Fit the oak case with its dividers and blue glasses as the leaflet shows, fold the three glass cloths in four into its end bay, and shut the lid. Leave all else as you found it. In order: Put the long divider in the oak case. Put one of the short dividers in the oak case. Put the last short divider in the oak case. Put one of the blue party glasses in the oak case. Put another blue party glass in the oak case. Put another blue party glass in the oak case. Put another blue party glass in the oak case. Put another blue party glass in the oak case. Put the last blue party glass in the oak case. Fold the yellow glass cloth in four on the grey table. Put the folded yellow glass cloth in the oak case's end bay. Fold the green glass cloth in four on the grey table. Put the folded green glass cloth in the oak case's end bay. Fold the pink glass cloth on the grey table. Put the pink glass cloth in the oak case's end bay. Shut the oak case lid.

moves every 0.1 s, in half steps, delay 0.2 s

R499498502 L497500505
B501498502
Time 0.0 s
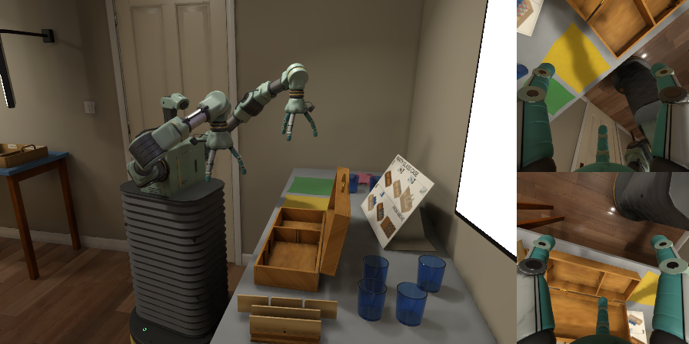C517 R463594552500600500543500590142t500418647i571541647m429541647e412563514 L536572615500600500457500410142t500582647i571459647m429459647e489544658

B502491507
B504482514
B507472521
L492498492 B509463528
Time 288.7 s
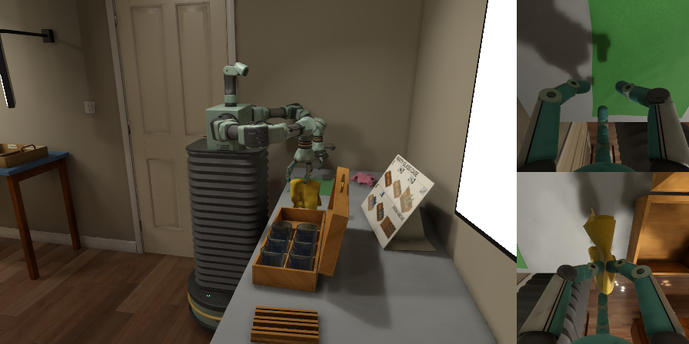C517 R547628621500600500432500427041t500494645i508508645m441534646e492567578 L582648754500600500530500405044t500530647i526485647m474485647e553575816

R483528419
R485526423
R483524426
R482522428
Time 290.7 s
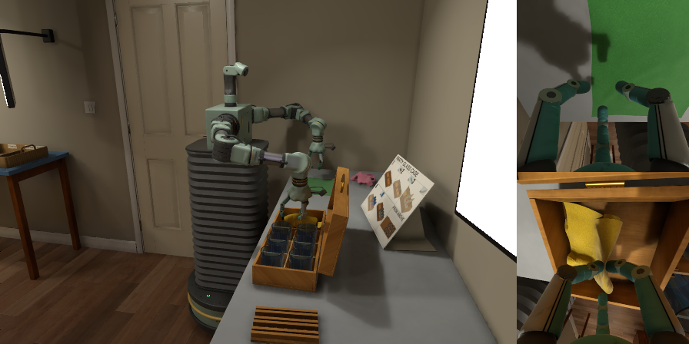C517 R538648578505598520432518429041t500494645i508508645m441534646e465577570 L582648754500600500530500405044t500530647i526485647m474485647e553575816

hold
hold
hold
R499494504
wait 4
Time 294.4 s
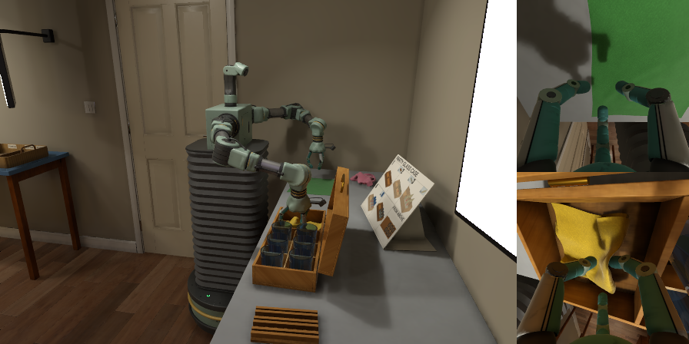C517 R536654571507596529433526430055t500481647i516509647m441534646e466580570 L582648754500600500530500405044t500530647i526485647m474485647e553575816

R496472495
R496460493496500501500
R496452495492500502500
R496444501486500502500
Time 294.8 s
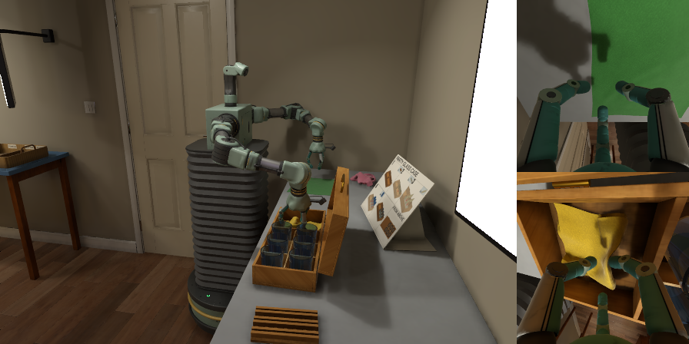C517 R536651570507596528433525430055t500481647i516509647m441534646e465579570 L582648754500600500530500405044t500530647i526485647m474485647e553575816

R496440509478500504500
R496434522473500506500
R497430532469500507500
R497430540471500506500
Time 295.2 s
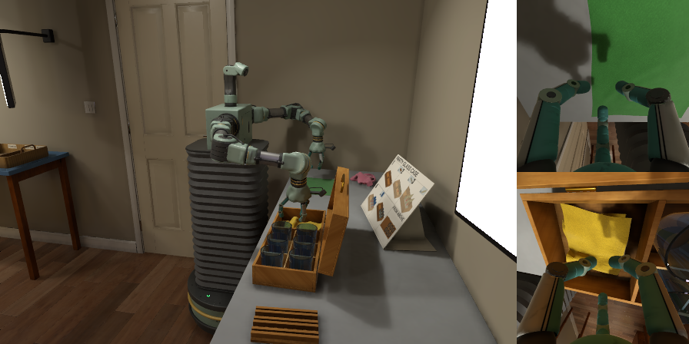C517 R536644570505598521433519429055t500481647i516509647m441534646e464576569 L582648754500600500530500405044t500530647i526485647m474485647e553575816

R497436542473500506500
R498448536479500506500
R497462526485500504500
R498478515
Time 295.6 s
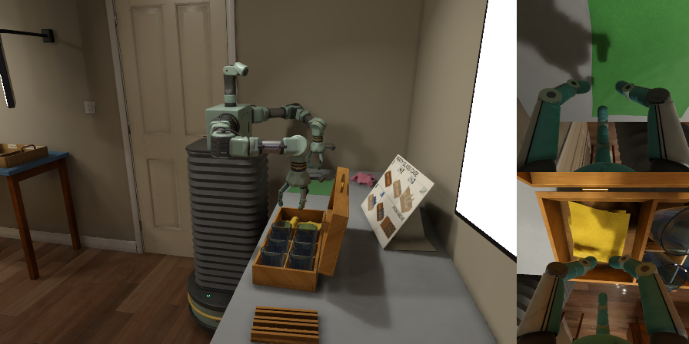C517 R536634575502600506432505427055t500481647i516509647m441534646e463572569 L582648754500600500530500405044t500530647i526485647m474485647e553575816

hold
hold
hold
R501496512t500487500i512507500m525486501 Lt500503500i503498500m498499500
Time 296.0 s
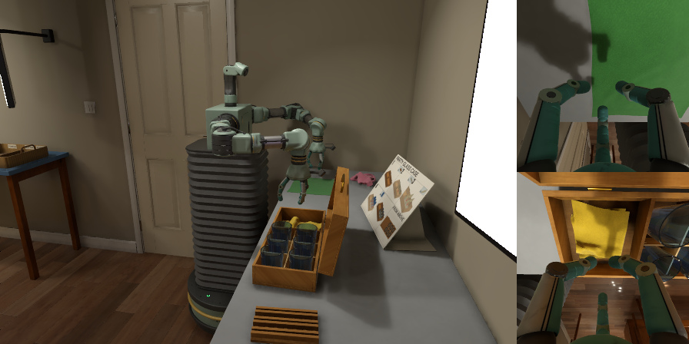C517 R535631577500600500432500427055t500481647i516509647m441534646e465571569 L582648754500600500530500405044t500530647i526485647m474485647e553575816

R505498524500502500500t500486500m531482500
R513500546500504500500e526492505 L499500502500498500500
R519500567500508500500 L499502504500496500500
R526502592500510500500 L499502504500494500500
R530502608500512500500 L499502504500492500500
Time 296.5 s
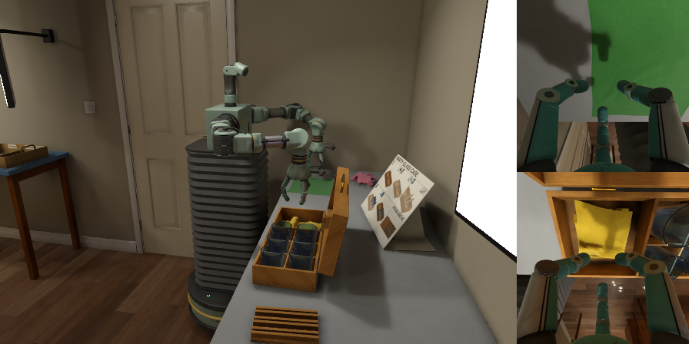C517 R536631580500600501431500427051t500468647i527515647m467519647e466571570 L582648754500600500530500405049t500533647i528484647m472484647e553575816

R533504617500514500500 L499504504499492498500
R536504619500514500500 L499504504499490498500
R534506619500516500500 L500506506499488498500
R534506621500516500500 L500506506500486500500
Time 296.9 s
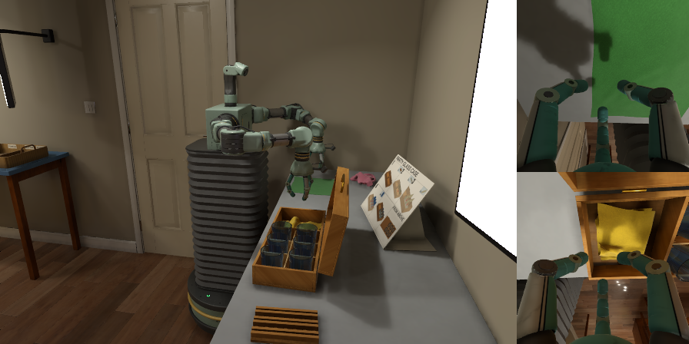C517 R542632597500600500427500432050t500467647i528516647m471516646e477570572 L582649754500600500534500406050t500533647i529483647m472484647e552575817

R532508620500516500500 L500508506500484500500
R532510620500516500500 L500508506500484500500
R530514620500516500500 L500508506500482500500
R530518620499518498500 L500508508500482500500
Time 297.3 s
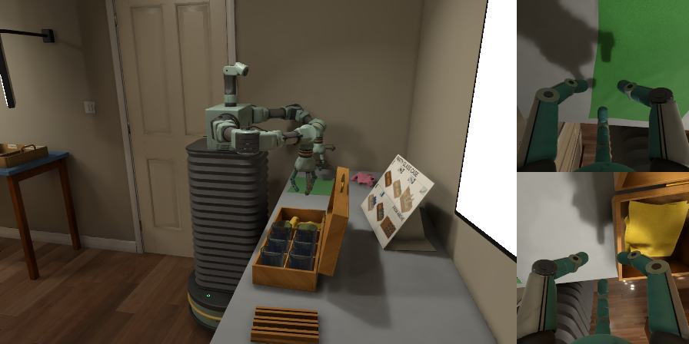C517 R548633616500600500421500439050t500467647i528516647m471516646e491571577 L583650755500600500541500409050t500533647i529483647m472484647e552577817

R528520621499518498500 L500510508500482500500
R528520621500518500500 L500510508500482500500
R528520621500518500500 L500510508498484501500
R528520621502518499500 L500508508498482501500
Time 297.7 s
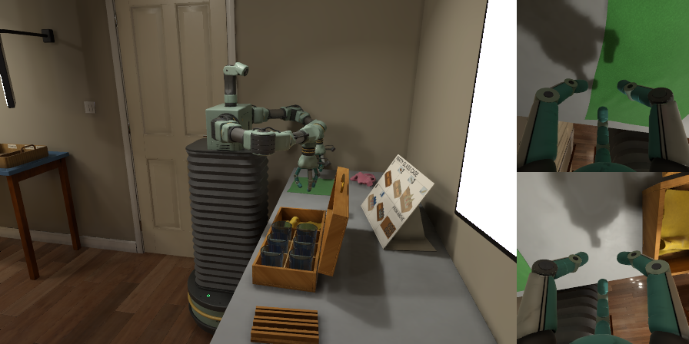C517 R553636634500600499415500447050t500467647i528516647m471516646e506575585 L583652756500600500549500413050t500533647i529483647m472484647e552578817

R528520621502520499500 L498510509500482500500
R528520623500520500500 L499510511500482500500
R527520623500520500500 L499510511500482500500
R528520623499518498500 L501510512499482498500
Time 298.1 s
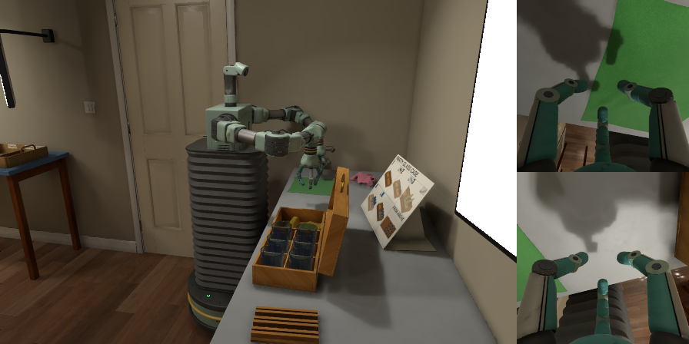C517 R558640652500600500410500456050t500467647i528516647m471516646e519579597 L583653756500600500558500418050t500533647i529483647m472484647e551579818

R527522619499518498500 L501510512500484500500
R526524615499516498500 L499510513500484500500
R522528606500512500500 L499508513500486500500
R518534595500508500500 L499508511500486500500
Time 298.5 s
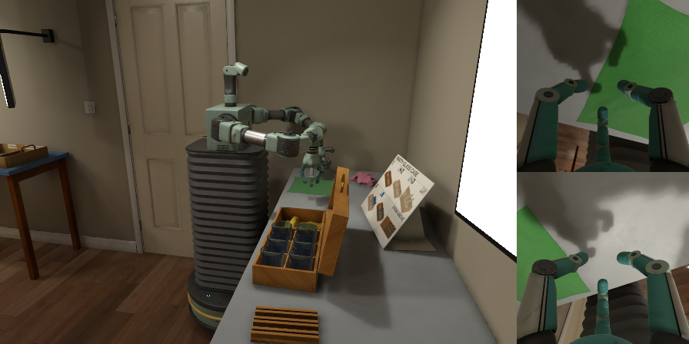C517 R563644670500600500406500465050t500467647i528516647m471516646e530583612 L584655757500600500565500424050t500533647i529483647m472484647e551581818

R515540581 L499506511500488500500
R514544571 L499506511500488500500
R511544561499502498500 L499506511
R508540552 L499504511498492501500
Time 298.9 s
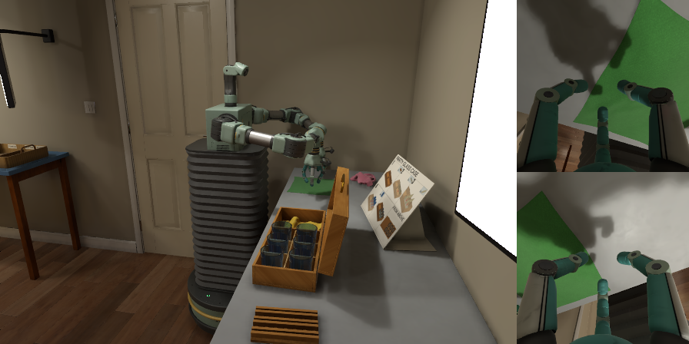C517 R566649683499600500405499469050t500467647i528516647m471516646e535586622 L584656757500600500569500428050t500533647i529483647m472484647e551581819

R507530540 L498504509
R504520530
R502510520 L496502509500498500500
hold
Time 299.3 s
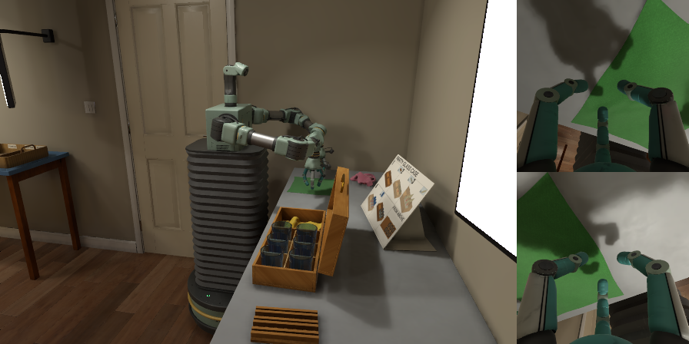C517 R568656691500600500405500470050t500467647i528516647m471516646e537592630 L584657757500600500572500431050t500533647i529483647m472484647e550582819

hold
hold
hold
hold
